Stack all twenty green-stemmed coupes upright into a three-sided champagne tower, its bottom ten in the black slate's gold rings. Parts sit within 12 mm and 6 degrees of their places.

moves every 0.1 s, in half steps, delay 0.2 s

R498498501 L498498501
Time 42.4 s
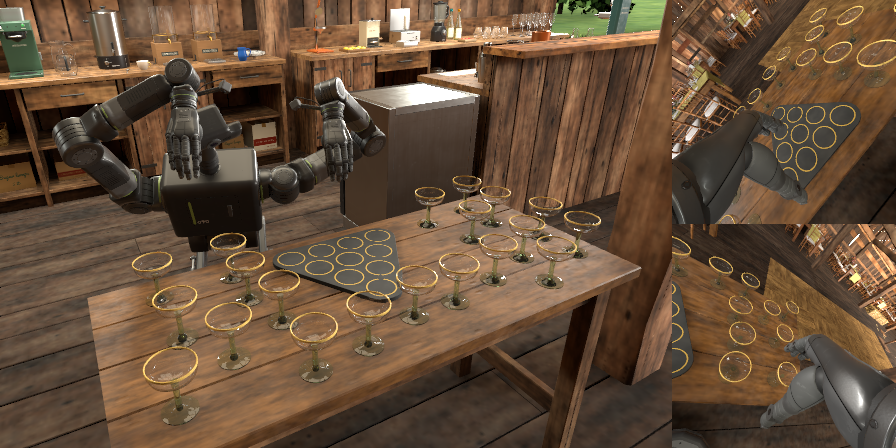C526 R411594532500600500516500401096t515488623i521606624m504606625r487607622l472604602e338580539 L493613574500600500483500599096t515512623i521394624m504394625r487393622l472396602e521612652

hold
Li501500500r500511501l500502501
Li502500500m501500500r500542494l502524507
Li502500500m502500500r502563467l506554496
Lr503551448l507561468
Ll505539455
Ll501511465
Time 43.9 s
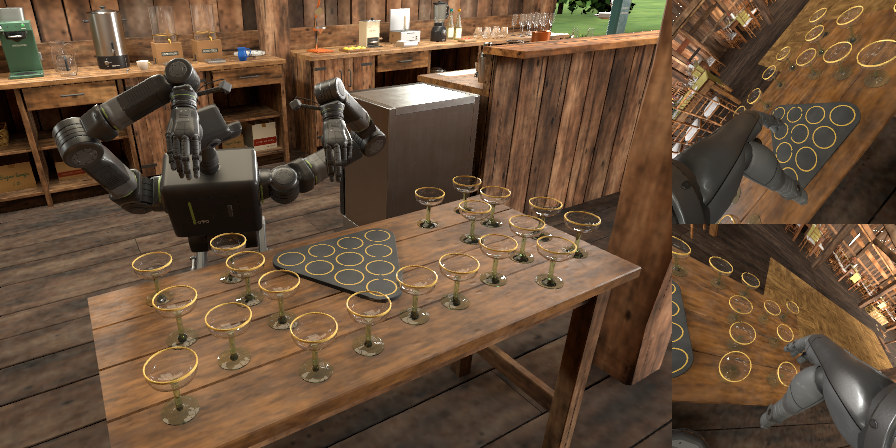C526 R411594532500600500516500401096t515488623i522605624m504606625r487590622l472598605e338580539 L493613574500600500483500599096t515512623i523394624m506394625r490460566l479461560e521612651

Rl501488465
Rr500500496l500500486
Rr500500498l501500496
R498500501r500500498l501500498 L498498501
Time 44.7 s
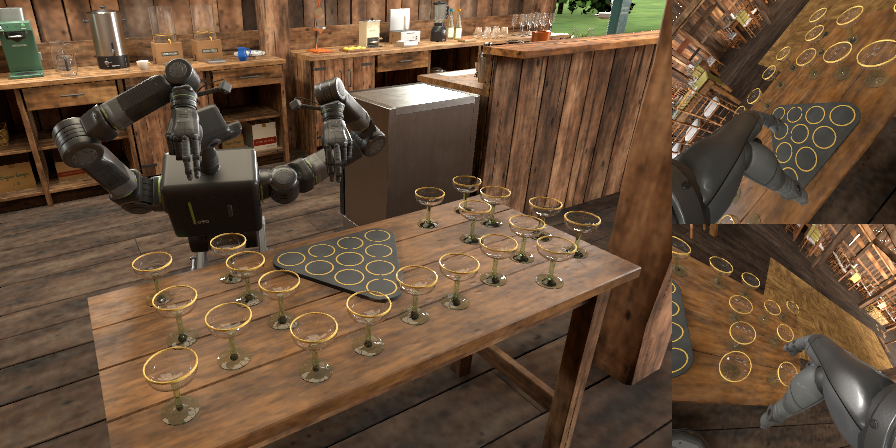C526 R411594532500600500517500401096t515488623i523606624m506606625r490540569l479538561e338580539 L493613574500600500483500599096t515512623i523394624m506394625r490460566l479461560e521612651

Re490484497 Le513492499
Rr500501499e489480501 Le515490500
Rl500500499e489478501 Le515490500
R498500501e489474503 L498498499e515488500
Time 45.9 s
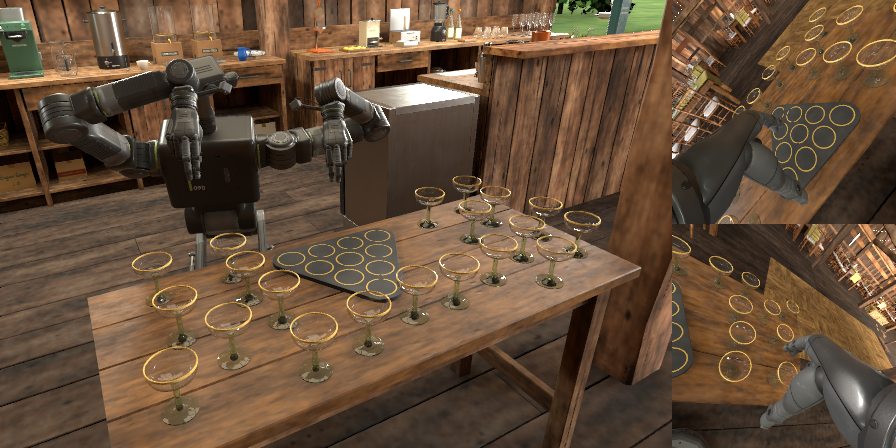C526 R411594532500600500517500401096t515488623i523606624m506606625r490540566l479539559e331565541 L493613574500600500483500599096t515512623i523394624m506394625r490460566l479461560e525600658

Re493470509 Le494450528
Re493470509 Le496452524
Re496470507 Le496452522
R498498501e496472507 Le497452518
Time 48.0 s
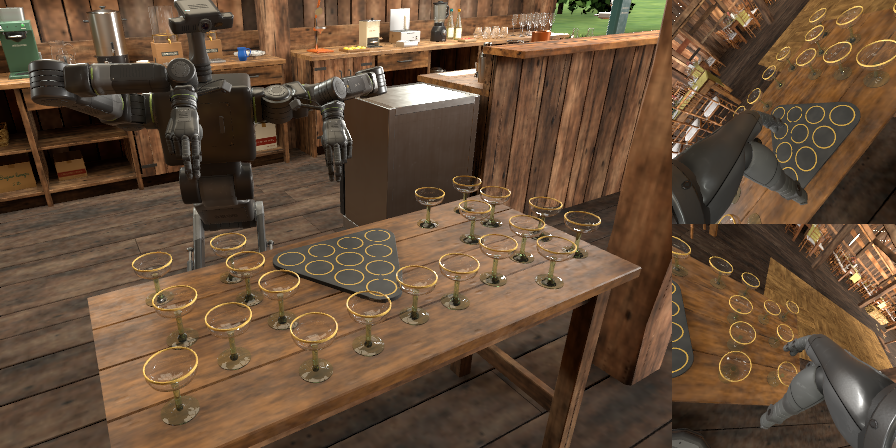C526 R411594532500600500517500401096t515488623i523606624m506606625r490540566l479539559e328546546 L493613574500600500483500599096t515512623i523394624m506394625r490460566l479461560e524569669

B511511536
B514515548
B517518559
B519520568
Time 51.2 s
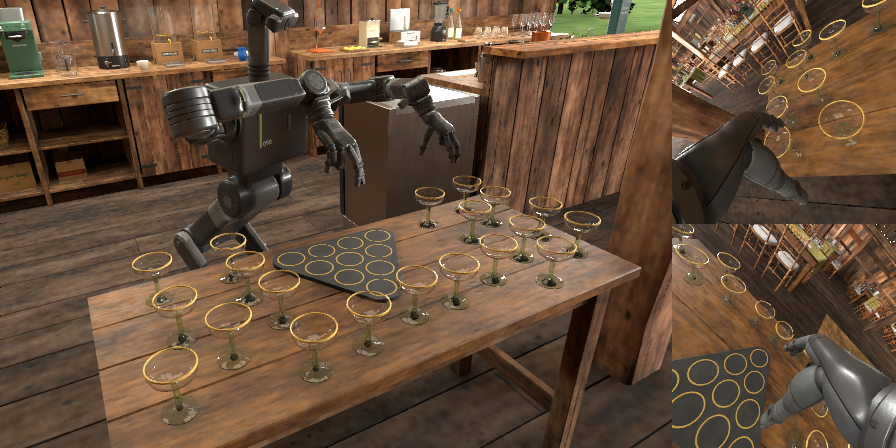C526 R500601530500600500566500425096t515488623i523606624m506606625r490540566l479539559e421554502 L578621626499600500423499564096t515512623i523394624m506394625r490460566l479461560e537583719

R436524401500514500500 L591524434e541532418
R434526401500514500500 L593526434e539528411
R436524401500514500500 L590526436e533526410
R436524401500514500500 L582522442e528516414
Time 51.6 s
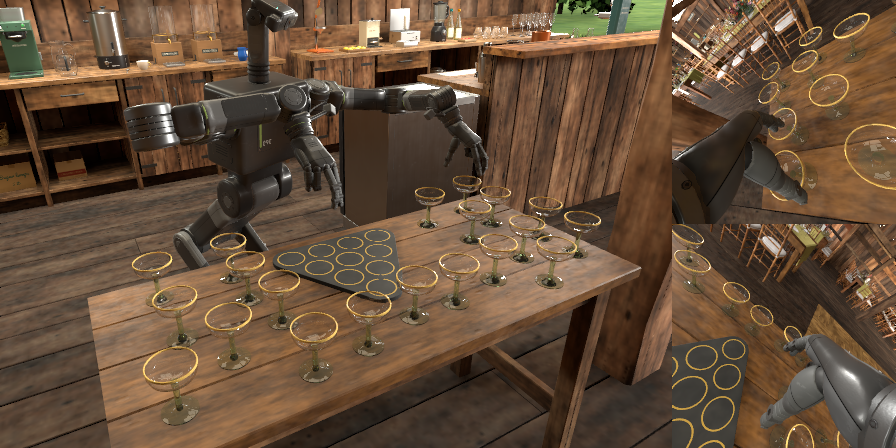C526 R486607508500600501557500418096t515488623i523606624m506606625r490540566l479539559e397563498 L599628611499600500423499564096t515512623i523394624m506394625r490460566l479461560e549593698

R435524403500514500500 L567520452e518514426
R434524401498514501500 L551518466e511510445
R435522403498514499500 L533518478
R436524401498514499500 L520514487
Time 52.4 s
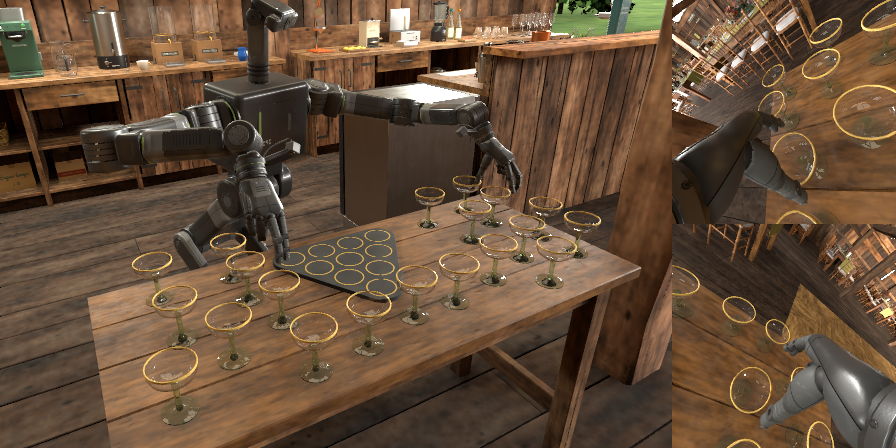C526 R463617470500600501542501409096t515488623i523606624m506606625r490540566l479539559e375573502 L617635600499600500423499563096t515512623i523394624m506394625r490460566l479461560e554597680

R437522404498514499500
R435524403498514499500
R439524404498514499500
R438522402498514499500
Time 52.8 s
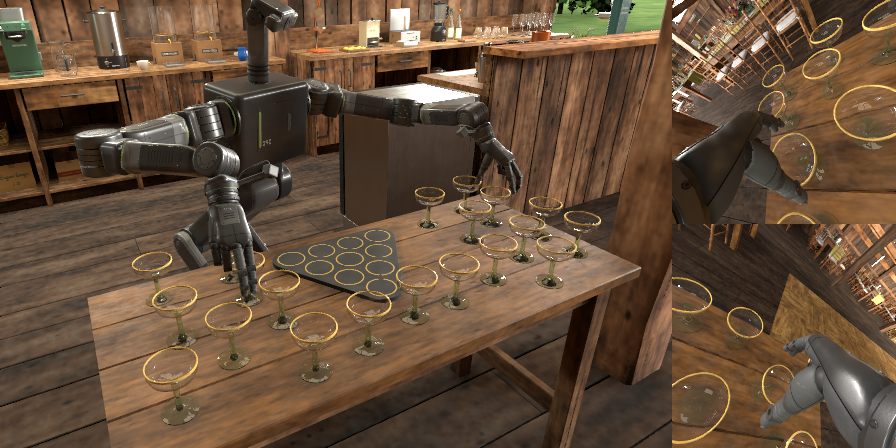C526 R451622450500600501533501406096t515488623i523606624m506606625r490540566l479539559e370576504 L617635599500600500423500563096t515512623i523394624m506394625r490460566l479461560e554597679

R439522404498514499500e512498493
R437524404498514499500e522496489
R441522407498514501500
R446520417498514501500
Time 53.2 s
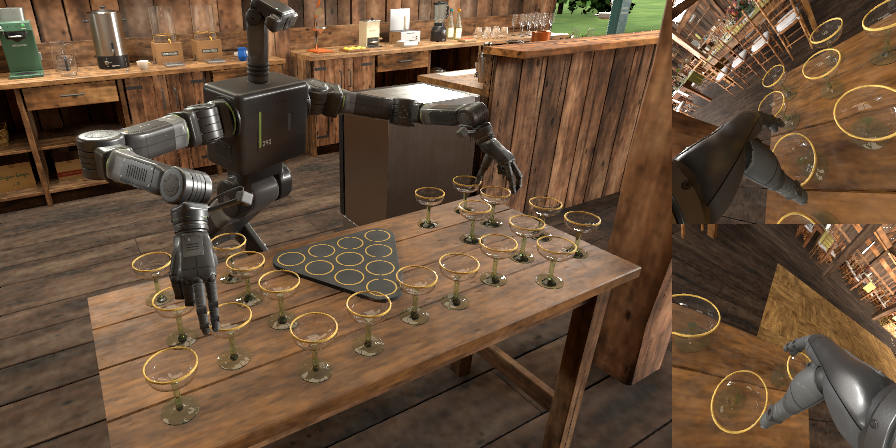C526 R438628430500600501524501403096t515488623i523606624m506606625r490540566l479539559e370577504 L617636599500600500423500563096t515512623i523394624m506394625r490460566l479461560e554597679

R456518428498514499500
R467518447498512499500
R479518465498512499500
R488514482
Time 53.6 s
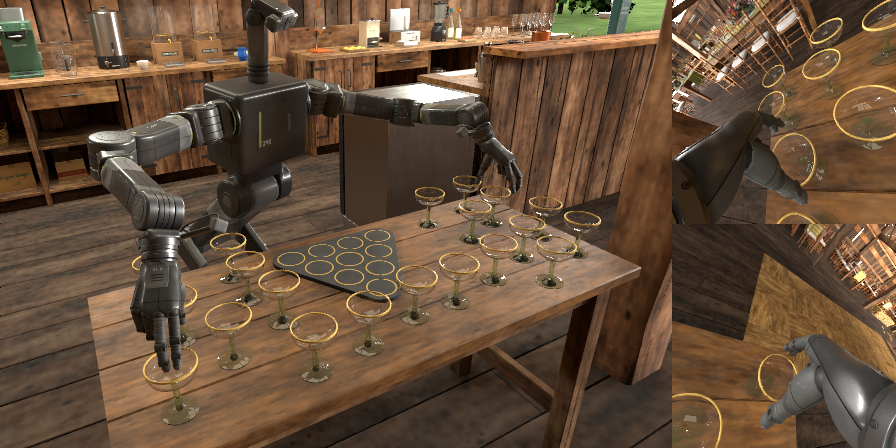C526 R428633413500600501514501401096t515488623i523606624m506606625r490540566l479539559e377577501 L617635599500600500423500563096t515512623i523394624m506394625r490460566l479461560e554597679

R494508490
R497502497500502500500
hold
hold
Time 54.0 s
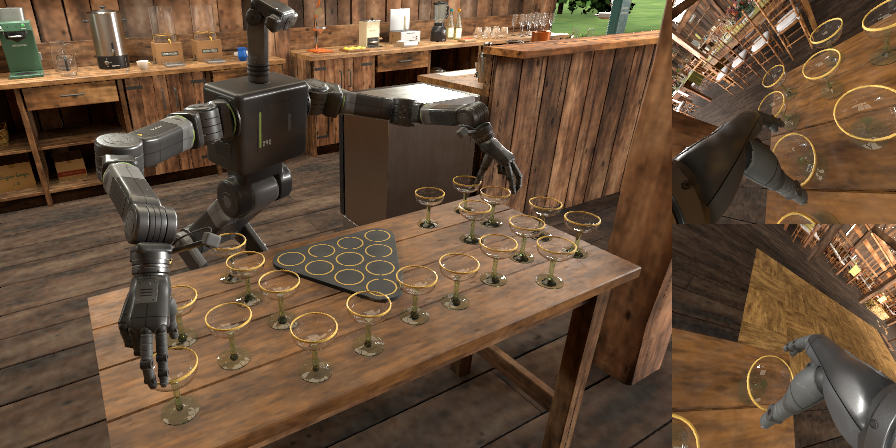C526 R426636409500600500510500401096t515488623i523606624m506606625r490540566l479539559e381578500 L617635599500600500423500563096t515512623i523394624m506394625r490460566l479461560e554597680

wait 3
R501494504 L499498504
hold
R499494504
L499498504
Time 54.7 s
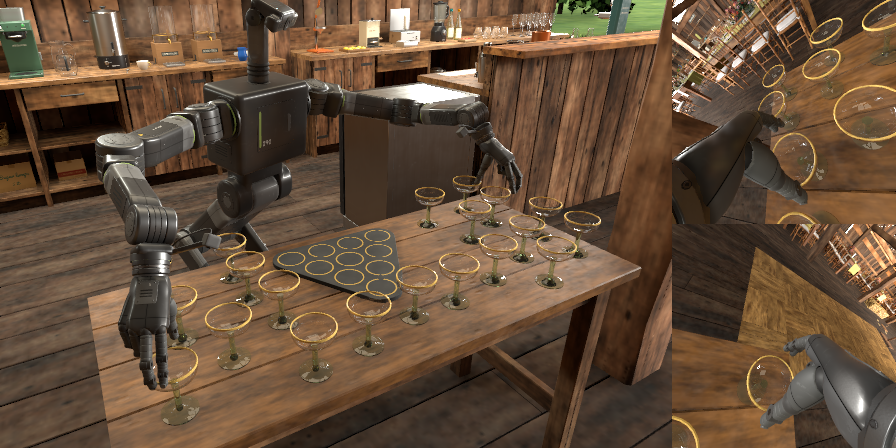C526 R426636409500600501509501400096t515488623i523606624m506606625r490540566l479539559e381578500 L617635599500600500423500563096t515512623i523394624m506394625r490460566l479461560e554597680

hold
hold
R500498506
R500502508498500501500
R500510508
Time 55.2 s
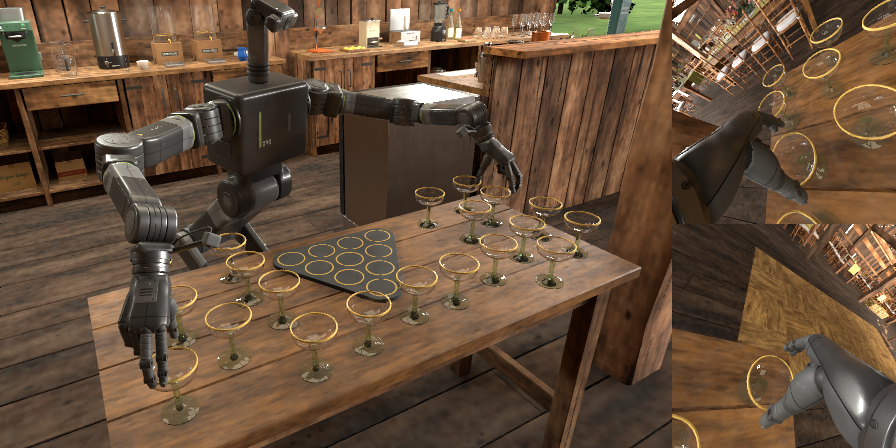C526 R426635409500600501509501400096t515488623i523606624m506606625r490540566l479539559e381578500 L617635600500600500423500563096t515512623i523394624m506394625r490460566l479461560e554597680

R498520506
R499528504
R499530502
R501522502
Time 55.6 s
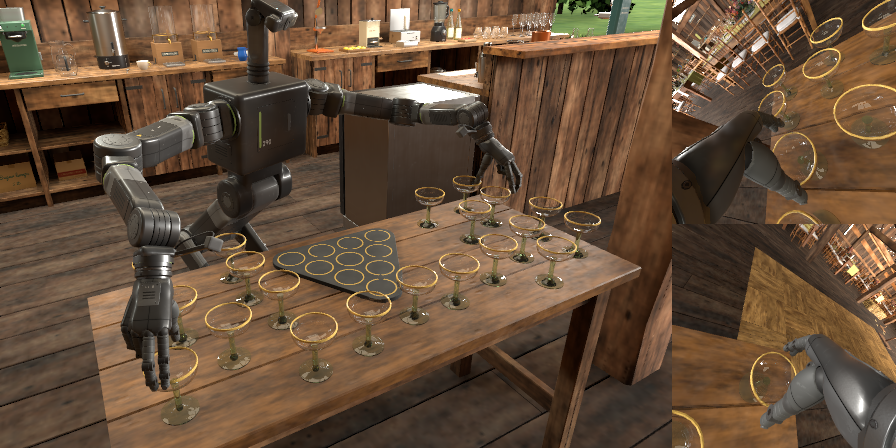C526 R426639410500600500509500400096t515488623i523606624m506606625r490540566l479539559e380579500 L617635600500600500423500563096t515512623i523394624m506394625r490460566l479461560e554597680

R499514502
R499504502
hold
hold
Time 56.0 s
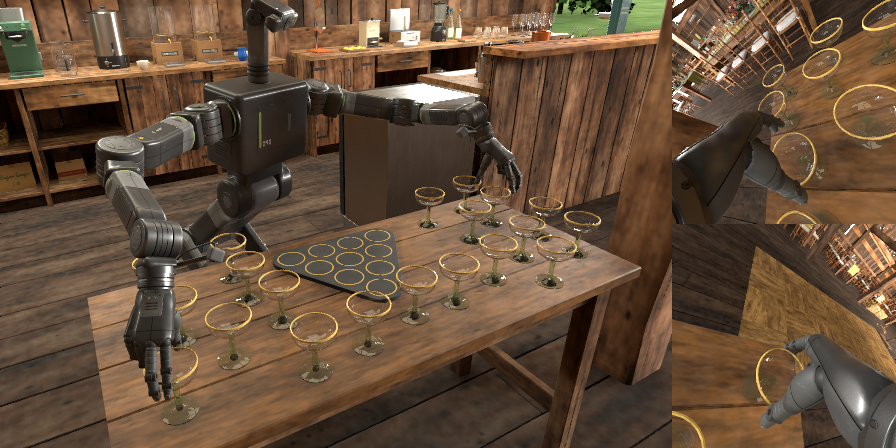C526 R426643410500600500509500400096t515488623i523606624m506606625r490540566l479539559e381580500 L617635600500600500423500563096t515512623i523394624m506394625r490460566l479461560e554597680

hold
Rt500505501i500491501m500494500
Rt500511501i500486501m500489500
Rt500511501i501486501m500488500
Rt500502500i500502500m500494500
Rt500516503i500495502m500496501r500500498l500501499
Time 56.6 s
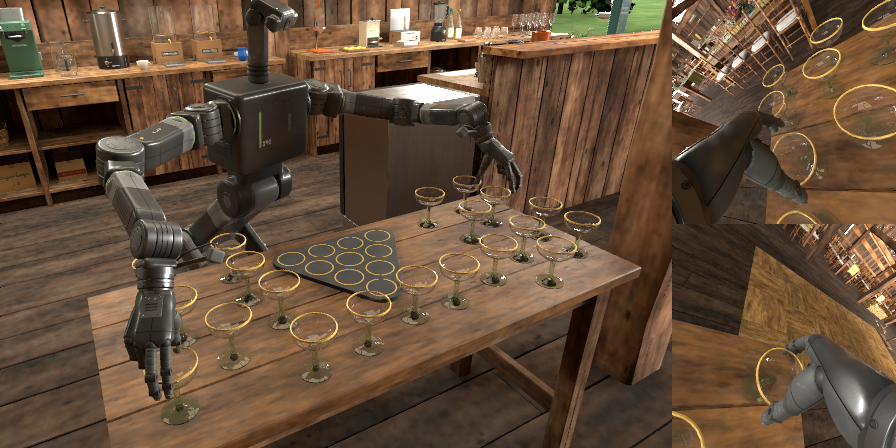C526 R426643410500600500509500400092t515493624i523598625m506601625r490540566l479539559e381580500 L617635600500600500423500563096t515512623i523394624m506394625r490460566l479461560e554597680

Rt501533502i498485502m500490500r500500497l501500498
Rt502546498i498474501m500483499r500500497l501500497
Ri498473501m500482498r500500497l501501497
R499494502t503542495i498472500m500480497r500500497l501500497
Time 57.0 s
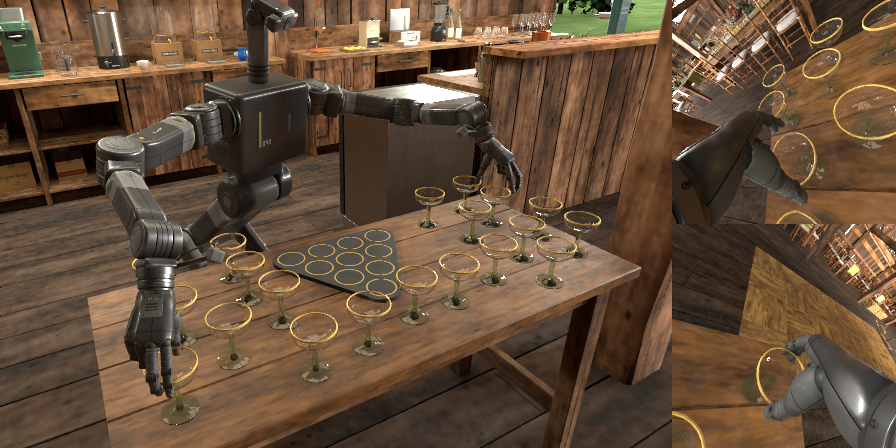C526 R426643410500600500509500400083t515499625i524598625m506594626r490540565l479539558e381580500 L617635600500600500423500563096t515512623i523394624m506394625r490460566l479461560e554597680

R499490504m500480497r500500497l500500498
R499478504501496498500t504541495r500500497l500500498
R499466504501490498500
R501448504500484500500t504542496i497475500r500501497l500501498
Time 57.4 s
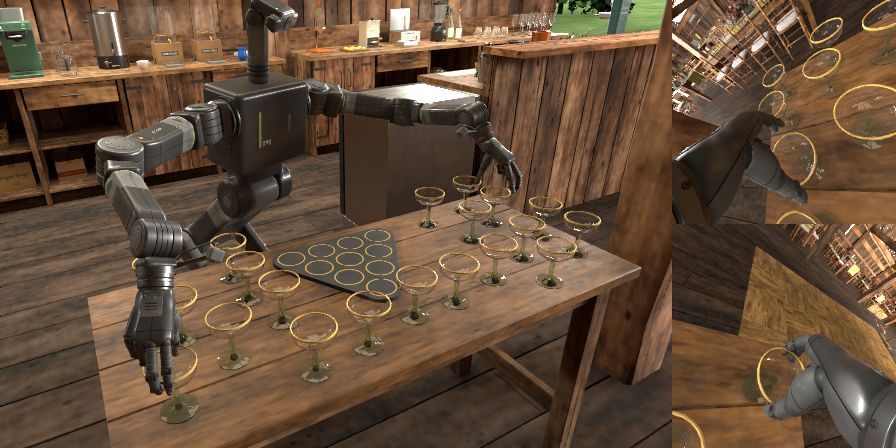C526 R426643410500600500510500400078t514501625i524595625m506593626r490540561l479539555e381580500 L617635600500600500423500563096t515512623i523394624m506394625r490460566l479461560e554597680

R506432510500480500500
R514416525500478500500
R520408539500476500500r500501498l500501499
R530402550498474499500
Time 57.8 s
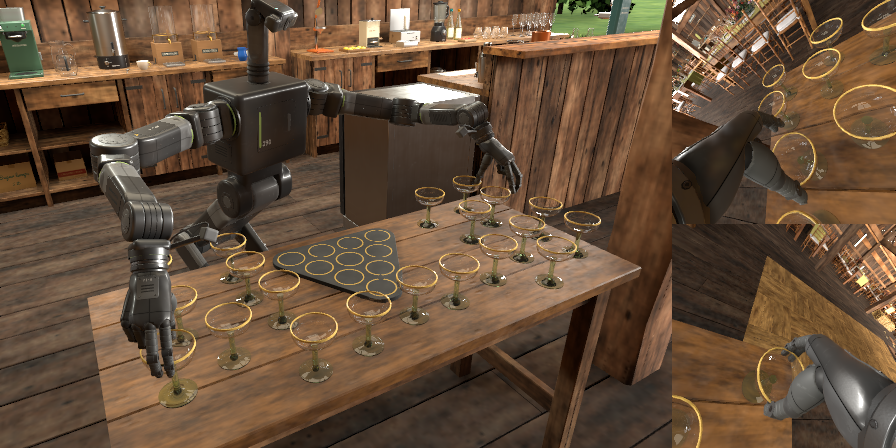C526 R426633411500600500521500402078t515501625i524595625m506592626r490541558l479540552e378578501 L616635600500600500423500563096t515512623i523394624m506394625r490460566l479461560e554597680

R533404555500476500500
R535418560500476500500r499501499l500501499
R538438566500476500500
R545464577500476500500
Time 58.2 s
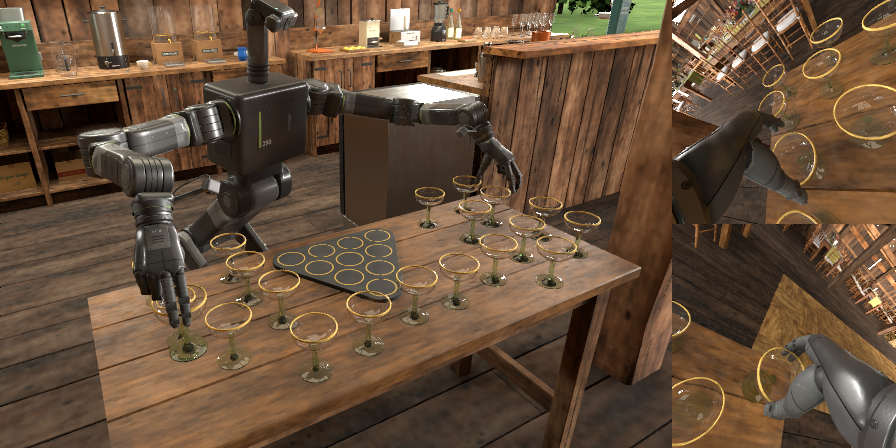C526 R432615421500600500537500407078t516501625i524595625m506592626r490542556l478541552e372575503 L616635600500600500423500563096t515512623i523394624m506394625r490460566l479461560e554597680

R553482587502476501500
R560492598502476499500
R561496602502476499500e484498506
R561496602500476500500e491498504
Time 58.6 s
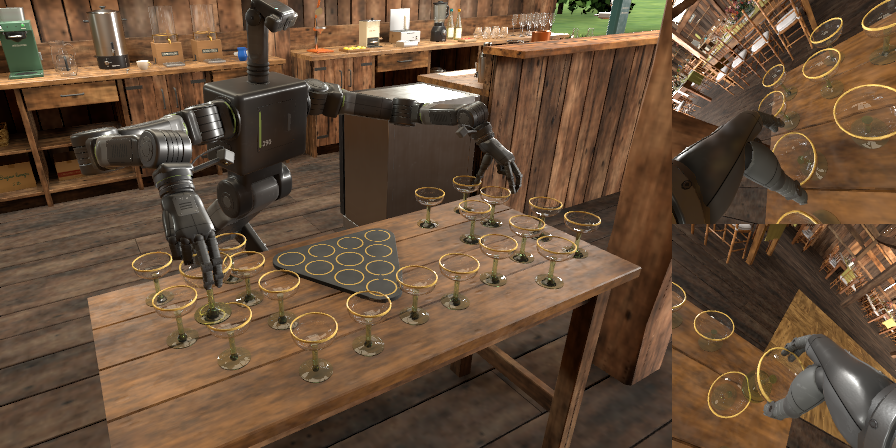C526 R441608436500600499552499414078t516501625i524595625m506592626r490542556l478542551e368575505 L616635600500600500423500563096t515512623i523394624m506394625r490460566l479461560e554597680

R561496602500476500500e498496499
R561498604502476501500e503498497
R561496602502476499500e510494494
R561498602502476501500e515494490
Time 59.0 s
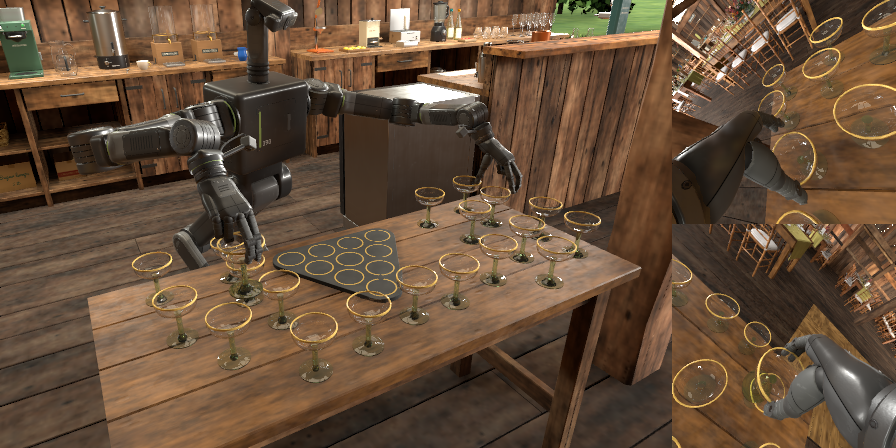C526 R453608456500600499565499424078t516501625i524595625m506592626r489542556l478542551e366575506 L617636600500600500423500563096t515512623i523394624m506394625r490460566l479461560e554597680

R560498599500476500500e522492487
R561498602500476500500e527488485
R561496602501476498500e533486484
R560500599502476499500e538486483
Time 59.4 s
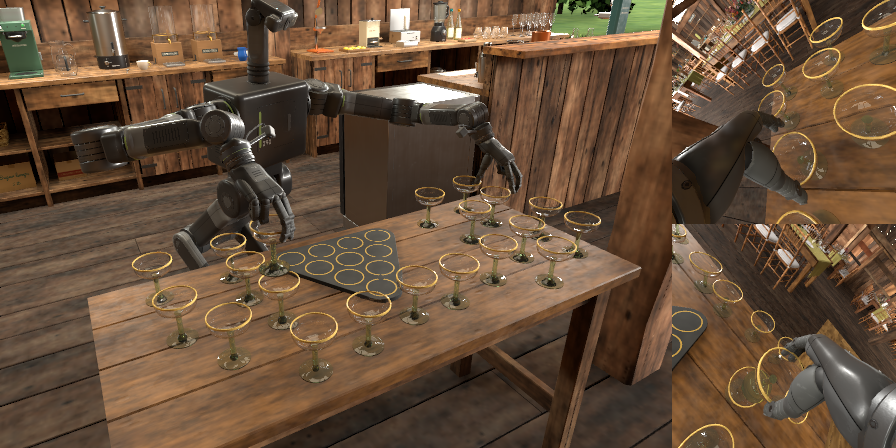C526 R465608476500600499577500436078t516501625i524595625m506592626r489542556l478542551e369574505 L617636600500600500423500563096t515512623i523394624m506394625r490460566l479461560e554597680

R557506595502476499500e542486483
R555518592500476500500e547488482
R554528592500476500500e552488483
R555536594500476500500
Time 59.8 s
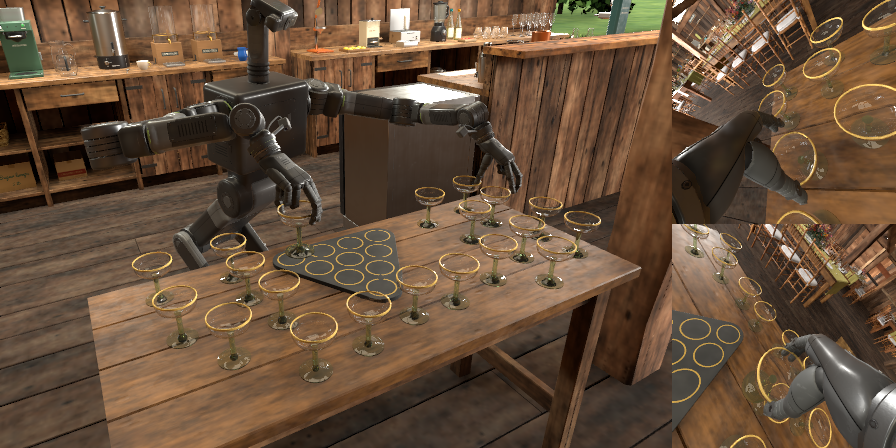C526 R477609496500600500586500449078t516501625i524595625m506592626r489542556l478542551e376571502 L617635600500600500423500563096t515512623i523394624m506394625r490460566l479461560e554597680

R555534594500476500500
R556536596500476500500
R555536594501476498500
R555536594501476498500e584500490
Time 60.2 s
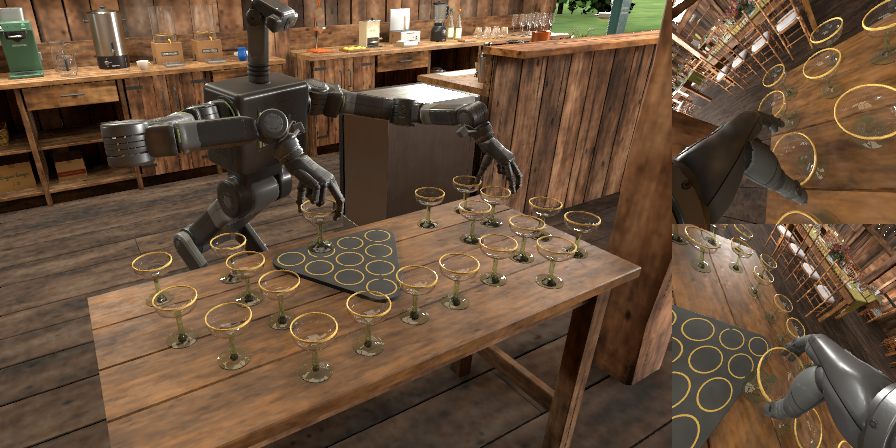C526 R488617515500600499593500464078t516501625i524595625m506592625r489542556l478542551e388569499 L617635600500600500423500563096t515512623i523394624m506394625r490460566l479461560e554597680

R554536590501476498500e588498495
R545534577500476500500t502542496m501481498r500501500
R535532562500478500500
R522530539500480500500
